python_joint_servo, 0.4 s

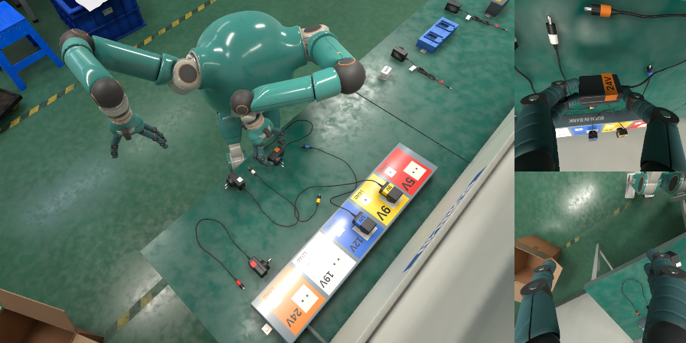R joints 84 133 -33 117 -52 98 113, 336 -419 1001, 0 0 -100, 0 100 0, 126, tips 0 -75 146, 12 74 147, -12 74 147. L joints 145 30 -86 108 -79 100 -134, 408 -14 890, 27 34 -90, -54 83 15, 56, tips 0 37 145, 12 -37 147, -12 -35 146. Torso joints 320. Base. Camera 995 -216 1841, -49 12 -86, 28 96 -3
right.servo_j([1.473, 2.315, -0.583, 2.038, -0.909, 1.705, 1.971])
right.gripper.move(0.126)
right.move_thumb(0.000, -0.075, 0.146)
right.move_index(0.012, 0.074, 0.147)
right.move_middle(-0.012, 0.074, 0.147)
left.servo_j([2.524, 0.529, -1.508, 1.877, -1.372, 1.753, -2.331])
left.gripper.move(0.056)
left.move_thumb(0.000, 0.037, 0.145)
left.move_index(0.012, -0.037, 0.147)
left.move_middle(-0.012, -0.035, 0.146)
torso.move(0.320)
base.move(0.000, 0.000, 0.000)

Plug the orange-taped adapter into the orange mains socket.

left.servo_j([2.433, 0.766, -1.400, 1.693, -1.175, 1.739, -2.386])
left.gripper.move(0.041)
left.move_thumb(0.000, 0.016, 0.141)
left.move_index(0.012, -0.020, 0.144)
left.move_middle(-0.012, -0.020, 0.144)
